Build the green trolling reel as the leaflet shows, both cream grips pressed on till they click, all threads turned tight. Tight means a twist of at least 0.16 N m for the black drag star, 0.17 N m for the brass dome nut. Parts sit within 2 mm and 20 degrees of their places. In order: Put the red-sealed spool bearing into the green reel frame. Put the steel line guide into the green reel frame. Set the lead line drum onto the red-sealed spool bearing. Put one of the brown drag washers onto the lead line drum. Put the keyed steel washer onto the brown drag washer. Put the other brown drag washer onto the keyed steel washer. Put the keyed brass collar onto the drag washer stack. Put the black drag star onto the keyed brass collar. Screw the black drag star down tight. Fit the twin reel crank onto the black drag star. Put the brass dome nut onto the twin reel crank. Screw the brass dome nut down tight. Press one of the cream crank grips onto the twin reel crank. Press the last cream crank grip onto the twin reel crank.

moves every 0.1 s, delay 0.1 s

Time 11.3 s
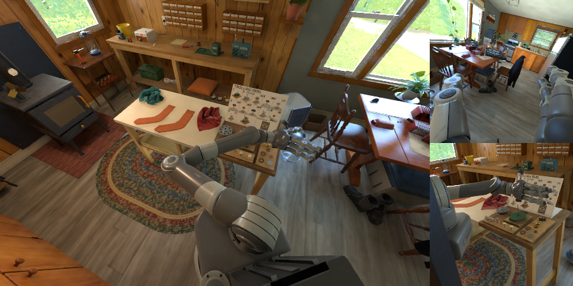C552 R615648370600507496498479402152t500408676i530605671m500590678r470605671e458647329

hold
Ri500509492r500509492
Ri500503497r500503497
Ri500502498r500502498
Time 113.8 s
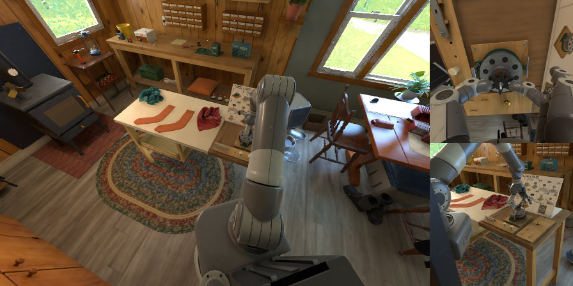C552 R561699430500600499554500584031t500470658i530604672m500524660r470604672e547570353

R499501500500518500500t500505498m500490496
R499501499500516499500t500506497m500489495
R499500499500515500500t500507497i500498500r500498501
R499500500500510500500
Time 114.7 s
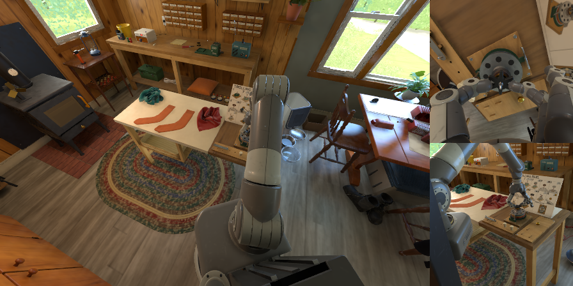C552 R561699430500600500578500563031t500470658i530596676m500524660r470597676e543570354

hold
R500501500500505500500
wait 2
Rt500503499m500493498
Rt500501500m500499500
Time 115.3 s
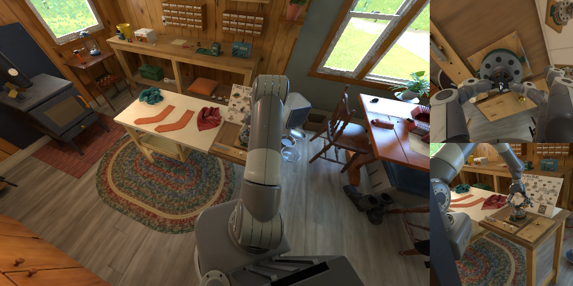C552 R561699430500600500579500561032t500470658i530596676m500525660r470597676e543570354

Rt500498500m500502500
R500501500t500497500m500503500
Rt500496500m500504500
Rt500495500i500508496m500506500r500508496
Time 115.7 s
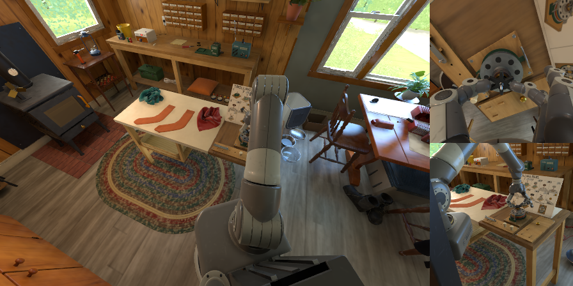C552 R561699430500600500581500559036t500468658i530596676m500527660r470597676e543570354

Rt500498500i500517490r500516491
Rt500501500i500517490m500502500r500520487
Rt500501500i500516489r500515489
Rt500501500i500513490r500509492
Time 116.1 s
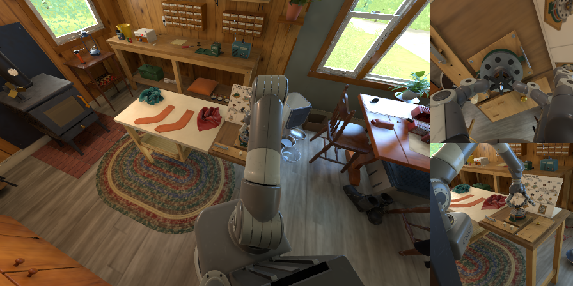C552 R561699430500600500582500558043t500465658i530612667m500532660r470615666e543570354

Ri500510492r500509492
Rr500508493
Ri500503497
R500496500r500503497
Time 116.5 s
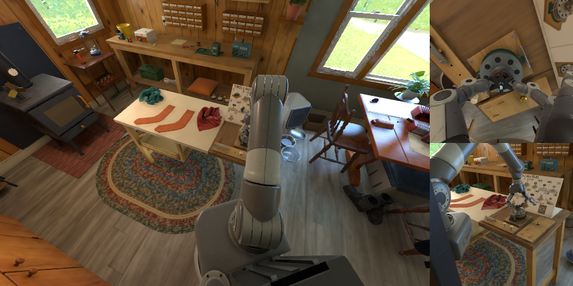C552 R561699430500600500582500558042t500466658i530624658m500532660r470620661e543570354

R500490500r500505496
R494482498500496500500
R485475494500491500500r500505496
R473478490500488500500r500504496
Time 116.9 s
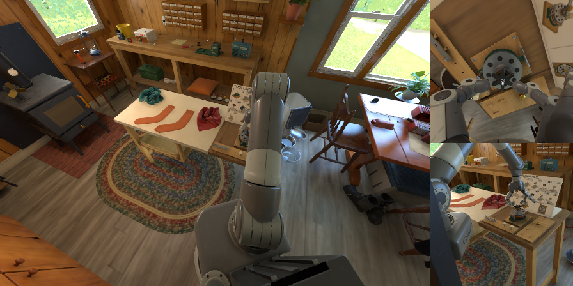C552 R559693429500600500579500561042t500466658i530624657m500532660r470622659e542567352

R462492486500487500500r500502498
R456505485499487500500
R456512485499487500500e486495497
R457515485500488500500e487497498
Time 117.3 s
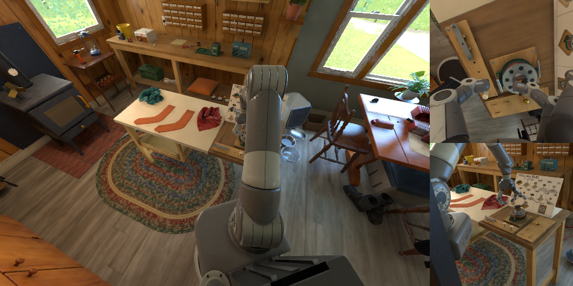C552 R542691423500600500565500576042t500466658i530624657m500532660r470625657e536559347

R457517484500489500500
R458518485500489500500
R458520486500488500500
R463523487500489500500
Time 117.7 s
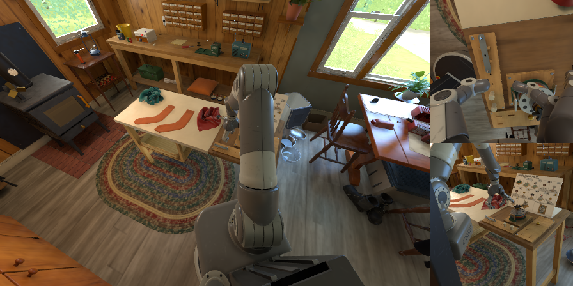C552 R524699417501600500551500586042t500466658i530624657m500532660r470625657e529559347

R470527488499490500500
R479525492500493501500
R490519496500496501500
R497510499
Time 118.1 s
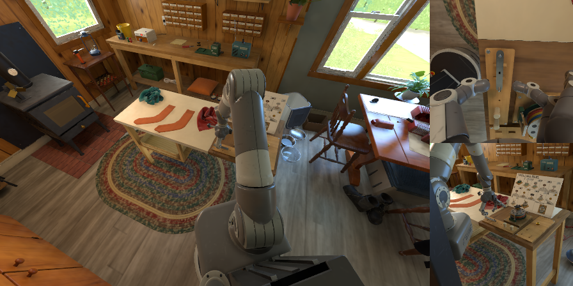C552 R512710412500600500539500592042t500466658i530624657m500532660r470625657e523563350

R500504500
hold
hold
hold
hold
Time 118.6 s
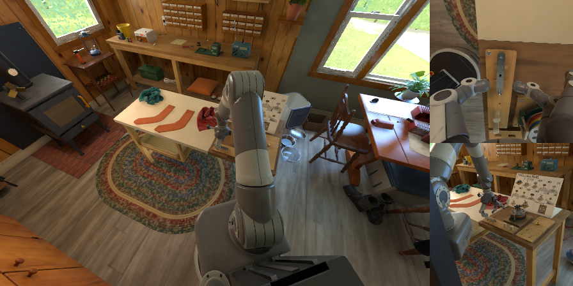C552 R512711412500600500538500592042t500466658i530624657m500532660r470625657e523565351

hold
R500506500500499500500t500506500m500495500
R500513499
R500517499m500495500
R500517500t500504500m500495500
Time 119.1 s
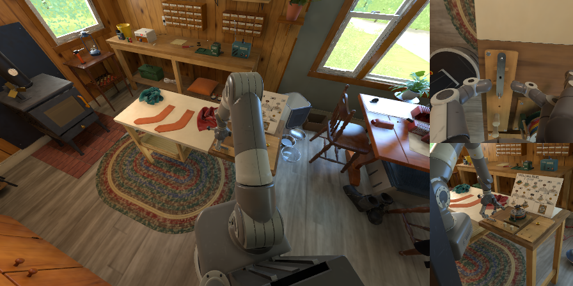C552 R512715412500600499537500593034t500470658i530624657m500528660r470625657e523567352

R500513500501500500500m500496500
R500508500t500503500m500497500
R500504499t500499500
Rt500501499i500498502m500495498r500497502
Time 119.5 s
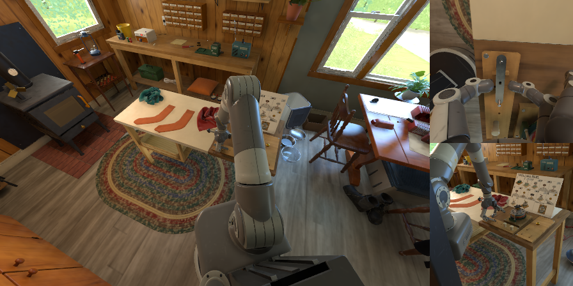C552 R512720412500600500538500593026t500473658i530624657m500523660r470625657e522571355

Rt500502500i500501500m500499500r500499500
Rt500502499i500499501m500497499r500499501
Rt500504500i500501499m500497501r500502499
Rt500505500m500496500
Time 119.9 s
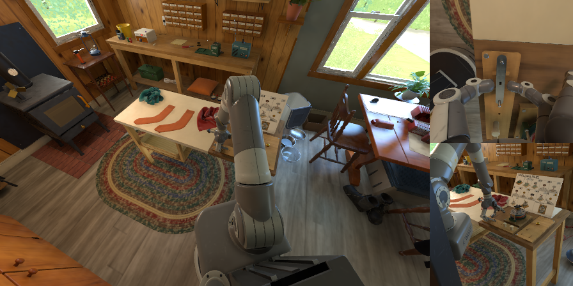C552 R512720412500600500538500593022t500475658i530624657m500520659r470624657e522571355

Ri500501499m500496500
Rt500504500m500495500
Rt500504500m500496500
Rt500504500m500495500
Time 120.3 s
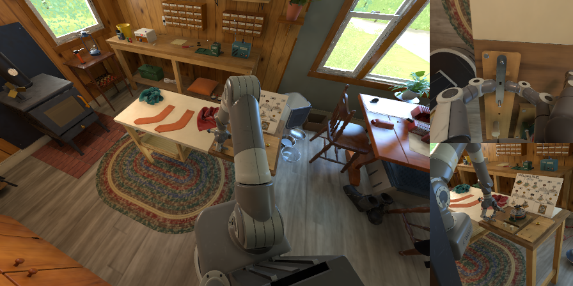C552 R512720412500600500538500593012t500479658i530625657m500515660r470625657e522571355

Rt500504500m500500501
Rt500501499i500499501m500498499
Rt500502498i500495504m500495497r500497502
Rt500503497i500493506m500491495r500493506
Ri500492506m500492495r500493506
Rt500505497i500492506m500491495r500492506
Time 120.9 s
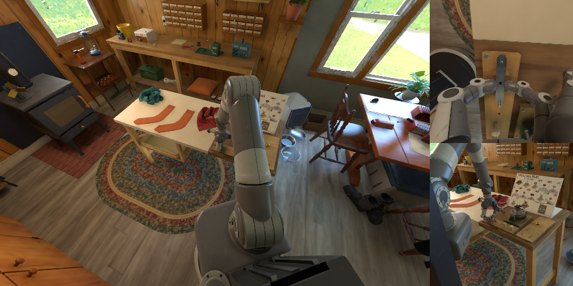C552 R512720412500600500538500593010t500481658i530621660m500514660r470621660e522571355

Ri500492506r500492506
Ri500492505m500491496r500492506
Ri500492505r500492505
R500499500i500492505r500492505
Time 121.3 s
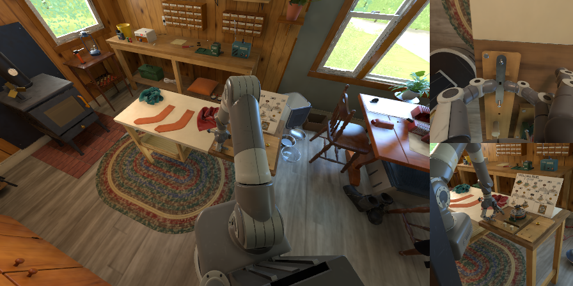C552 R512720412500600500538500593010t500480658i530611667m500514660r470612667e522571355

R500495500i500492505
R501491501i500492504r500494503
R506485502i500491504
R514481504
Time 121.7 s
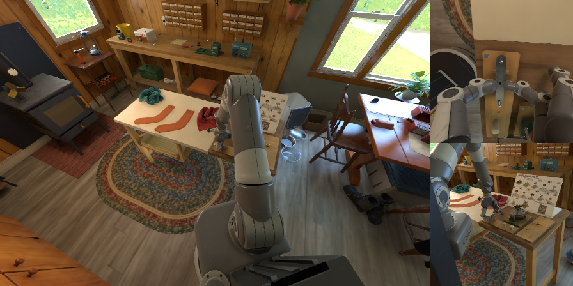C552 R512718412500600500538500593010t500480658i530601673m500514661r470603672e522570354

R526475509i500496502r500495502
R536471514
R540470515r500495502
R541472515
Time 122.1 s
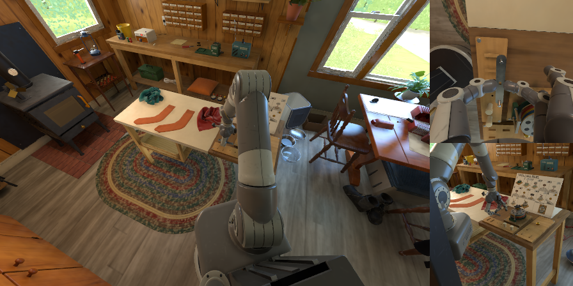C552 R522708416500600501537499593010t500480658i530595676m500514661r470597675e529564351

R541472515
R542472515
R543473515
R542476515
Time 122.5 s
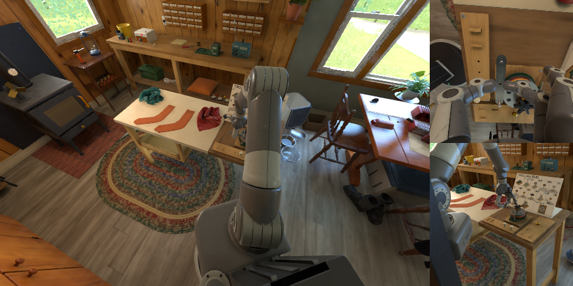C552 R541695423500600500537500593010t500480658i530594676m500514661r470595676e538561348

R541483515e522505500
R537491514
R525502509
R510510504
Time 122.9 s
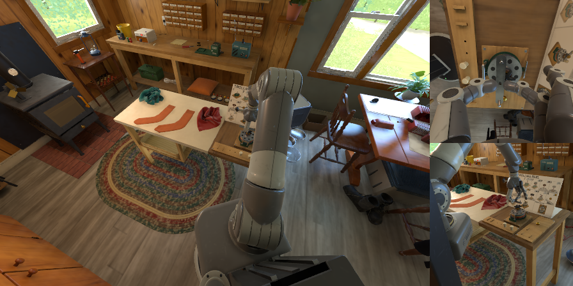C552 R559687429500600500537500593010t500480658i530594676m500514661r470595676e547563348

R501508501
hold
hold
hold
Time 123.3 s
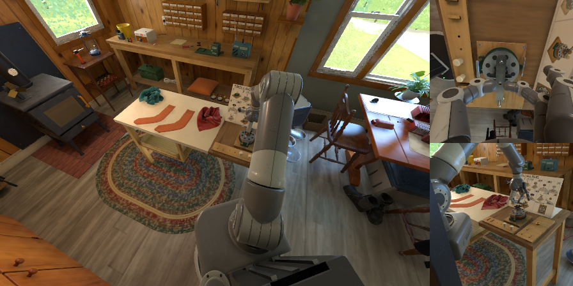C552 R561690430500600500538500593010t500480658i530594676m500514661r470595676e549565350

hold
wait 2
R500502500
R501506501
R501507501500499500500
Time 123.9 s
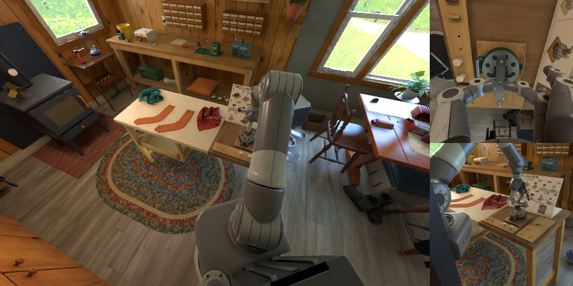C552 R561691430500600500538500593010t500480658i530594676m500514661r470595676e549565350

R500507500500497500500
R499507499500493500500
R499508500500491500500
R500506501500492500500
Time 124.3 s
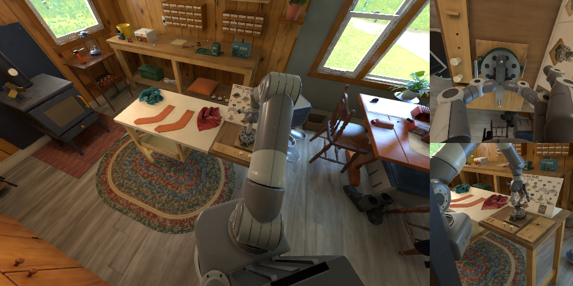C552 R561694430500600500532500595010t500480658i530594676m500514661r470595676e550567351

R501503500500495500500
hold
hold
Rt500504498m500493496
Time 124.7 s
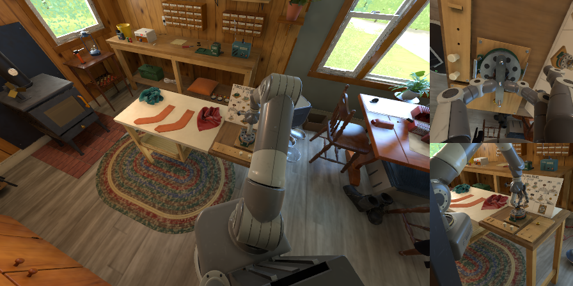C552 R561696430500600500525500597010t500480658i530594676m500513660r470595676e550568351

Rt500501500m500498499
Rt500499500m500501500
Rt500498500m500502500
R500500500t500496500m500504500
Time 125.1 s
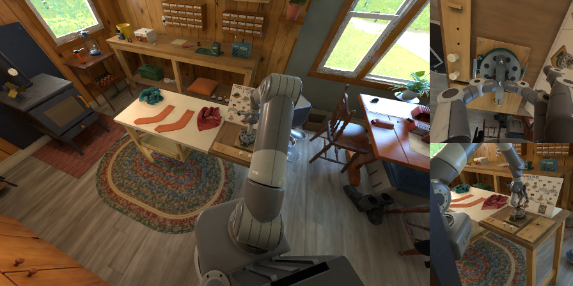C552 R561696430500600500525500597011t500479659i530594676m500514660r470595676e550568351

Rt500494500i500510495m500509500r500510495
Rt500497500i500517491r500519489
Rt500499499i500517490r500520488
Ri500516489r500518488
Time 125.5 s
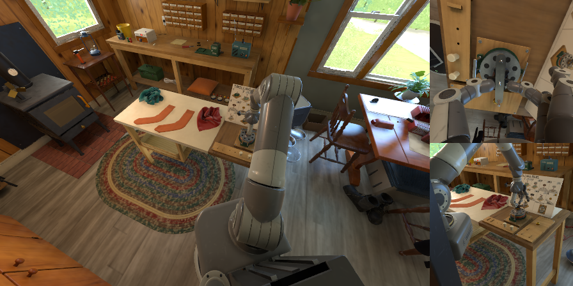C552 R561696430500600500525500597023t500475658i530606670m500522660r470608669e550568351

Ri500513491r500511492
Ri500511492r500508494
Ri500506495
hold
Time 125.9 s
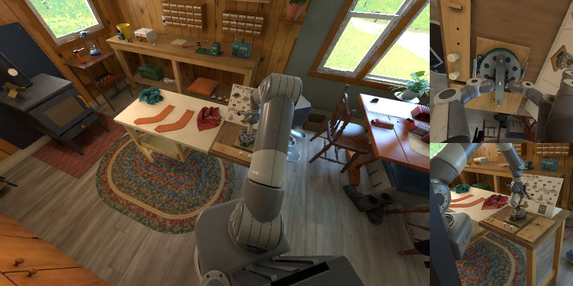C552 R561696430500600500525500597024t500475658i530623659m500523660r470623659e550568351

Rr500501499
Ri500501499
R500499500t500498500m500502499
R500492500
R502486499500502500500m500501500
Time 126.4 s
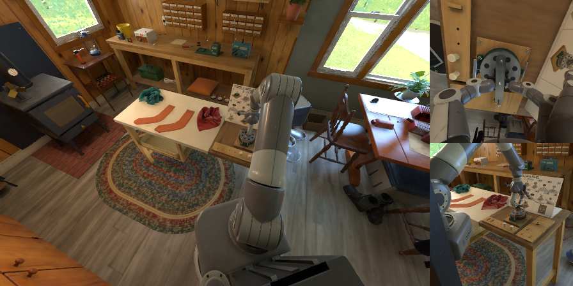C552 R561695430500600500525500597026t500475658i530624657m500524660r470625657e550568351

R510484496500509500500
R519488493500515500500
R527494491500517500500
R531501489500518500500
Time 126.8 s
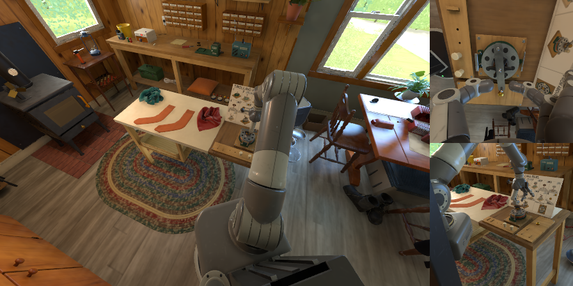C552 R567689429500600500540499592028t500473658i530624657m500524660r470625657e551564349

R534507488500518500500
R535510488499517501500
R537512488499518500500
R535515488500518500500
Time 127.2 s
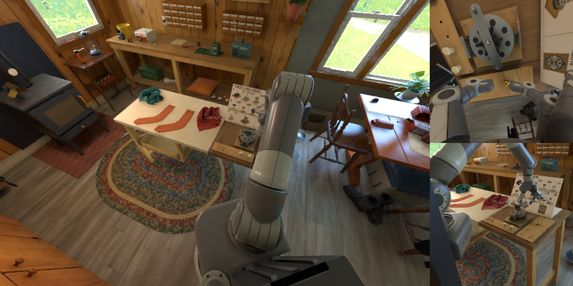C552 R582693423500600500563501578027t500473658i530624657m500524660r470625657e556565348

R533519488501518500500
R530524489500517500500
R525530492500516499500
R517533495500515499500
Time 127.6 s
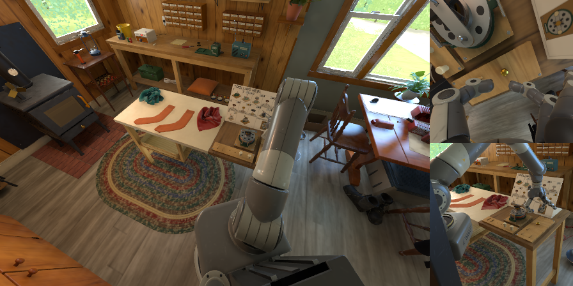C552 R596702418499600499582501557028t500473658i530624657m500524660r470625657e562570349

R509528496500510499500
R503518499501505500500
R501508500501502500500
hold
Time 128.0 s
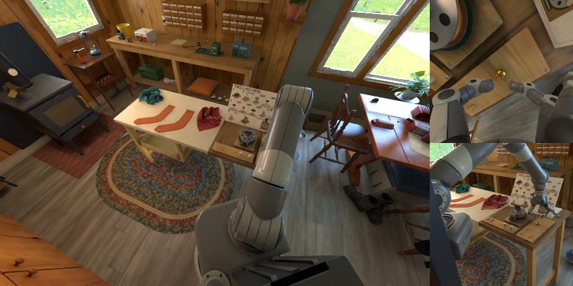C552 R600713417500600499589501546028t500473658i530624657m500524660r470625657e564578352

hold
hold
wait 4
R499506500500501500500
R499513500
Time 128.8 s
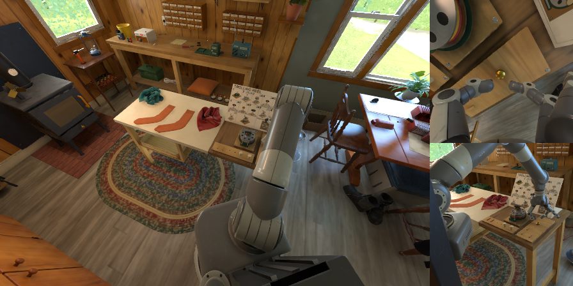C552 R600713417500600500589500546028t500473658i530624657m500524660r470625657e565578352

R499517500
R500516500
R500513500
R500508500
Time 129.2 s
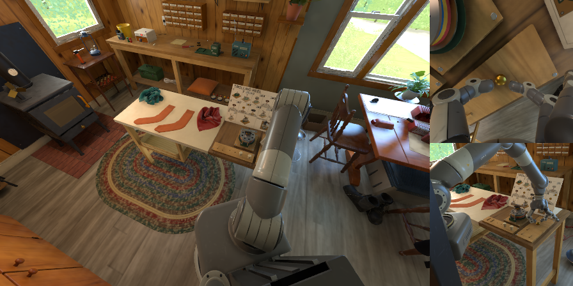C552 R600720417500600499589500545028t500473658i530624657m500524660r470625657e565583354

R500504500
hold
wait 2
Rt500506500m500495500
hold
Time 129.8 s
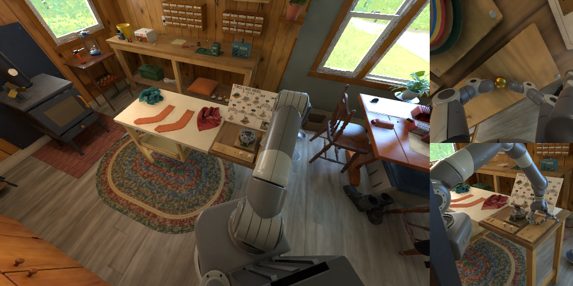C552 R600722417500600500589500545026t500474658i530624657m500523660r470625657e566584355

Rm500495500
Rt500503500m500495500
Rt500502500m500495500
Rt500499499m500498498r500499501
Rt500501498i500495504m500495496r500496504
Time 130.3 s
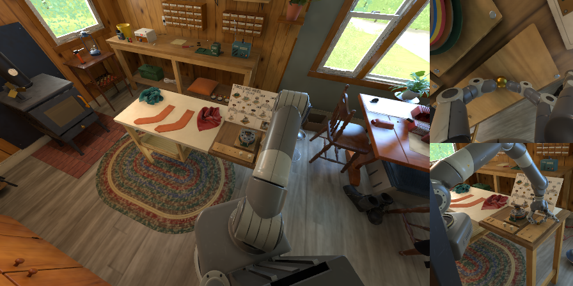C552 R600721417500600500589500545017t500479658i530624657m500519661r470625657e565584355

Rt500503497i500493506m500493495r500493506
Ri500492506m500493497r500493506
Rt500505498i500492506r500492506
Ri500492506r500492506
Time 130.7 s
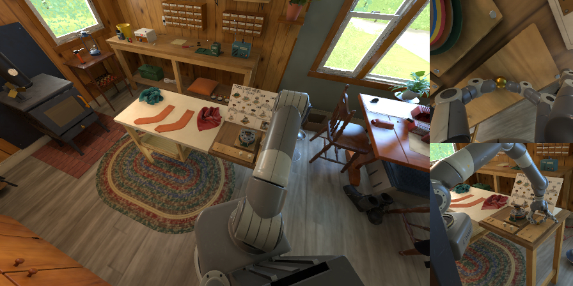C552 R600722417500600500589500545017t500478657i530617663m500518660r470618663e566584355

Ri500492505m500492497r500492506
Ri500492505r500492505
R500498500i500492505r500493504
R499494500i500492505
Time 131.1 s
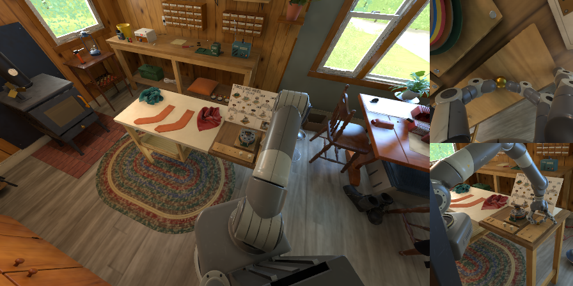C552 R600721417500600500589500545017t500478658i530608669m500518660r470607670e565584355

R499489500500498500500i500492505r500494503
R500485500500494500500i500492504r500494503
R499481500500490500500r500494503
R498476500499485500500i500496502r500495502
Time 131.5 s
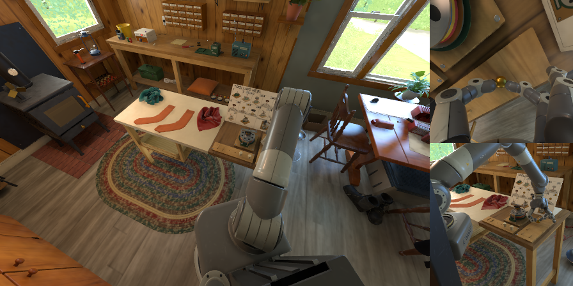C552 R600716417500600500586500551017t500478658i530598675m500518660r470600674e565581353

R497474501499482500500r500495502
R496475501500482500500
R493477502500482500500
R492479502500482500500e501487492
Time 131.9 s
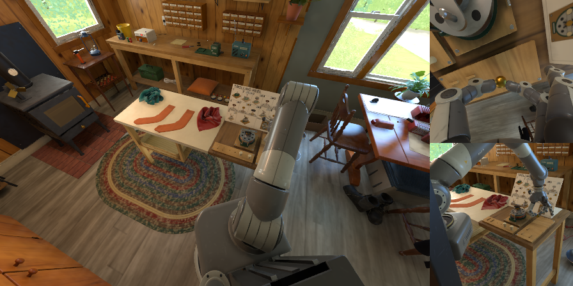C552 R598705418500600500570500572017t500478658i530595676m500518660r470595676e565574350

R491480503499482500500e502489492
R490482503499482500500
R488484504500482500500
R487485504500482500500
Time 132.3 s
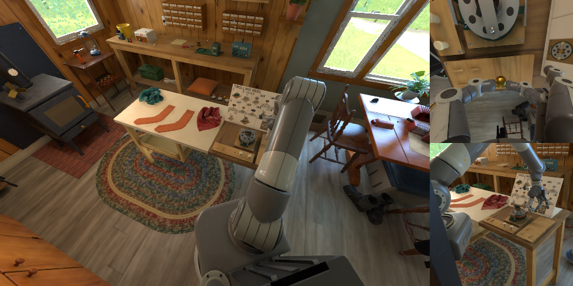C552 R594697419501600500547500588017t500478658i530595676m500518660r470595676e565568346

R486486505499482500500
R485488505499482501500
R484489506500482500500
R483489505500482500500
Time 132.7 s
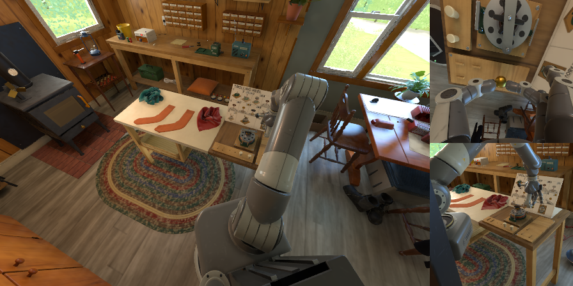C552 R588691421500600500520500598017t500478658i530595676m500518660r470595676e564565344

R482491505500482500500
R481492506500482500500
R481493507500482500500
R481493507500482501500
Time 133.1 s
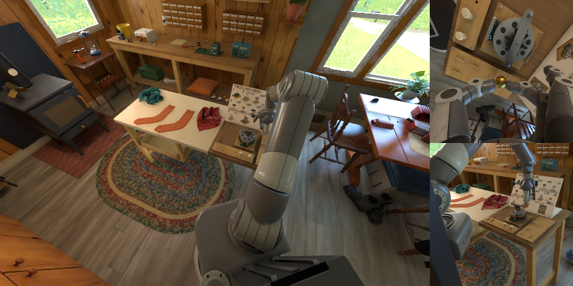C552 R579687424501600500492500600017t500478658i530595676m500518660r470595676e562563344

R482494506500482500500
R482495506500483500500
R481496506500483500500
R482498506500482500500
